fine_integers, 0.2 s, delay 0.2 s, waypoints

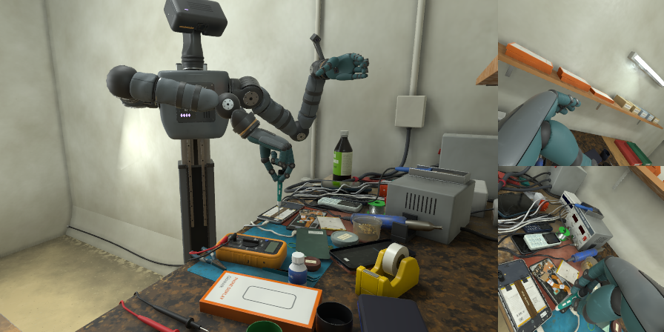R 397 193 133, 3 12 -99, 27 95 12, 0, tips 15 39 124, 24 56 126, 6 53 125, -10 43 56, -22 42 51. L 322 388 411, 79 -56 -24, -61 -76 -23, 96, tips 15 12 123, 21 -106 124, 4 -106 125, -13 -107 122, -28 -104 102. Camera 1174 -46 342, -96 20 -22, 20 98 -1
39670,19344,13339,4311,30917,1862,43,1497,3908,12377,2433,5586,12620,608,5315,12498,-985,4303,5606,-2192,4200,5069,32167,38761,41118,20977,-9599,17665,9600,1502,1196,12309,2111,-10563,12424,398,-10617,12531,-1256,-10691,12154,-2815,-10435,10223

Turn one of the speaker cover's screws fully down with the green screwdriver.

39540,19450,13364,11211,28840,1796,0,1630,5218,11922,2194,4762,12289,581,4697,12200,-994,4320,5599,-2158,4203,5062,32209,38754,41164,21000,-9614,17652,9600,1501,1195,12309,2111,-10563,12425,398,-10617,12531,-1257,-10691,12154,-2816,-10435,10223
